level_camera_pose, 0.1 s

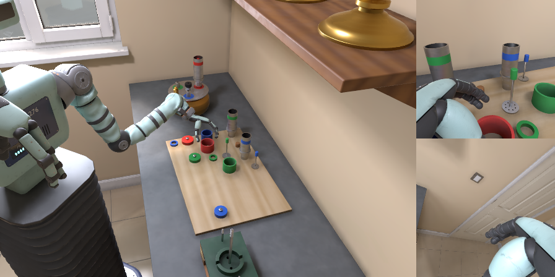R -237 288 311, 0 100 0, 91 0 -42, 81, tips 13 -10 103, 18 89 104, 3 90 105. L -4 845 1079, 23 73 -64, -94 0 -33, 69, tips 13 2 104, 20 -79 105, 5 -80 105. Base. Camera 920, 0 62 79, 100 0 0
R441572328500600500591500458081t500500500i500500500m500500500 L499711520523573436406500467069t500500500i500500500m500500500 B500500500

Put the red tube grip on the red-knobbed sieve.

L499716520523573436406500466061t500495500i500506500m500504500
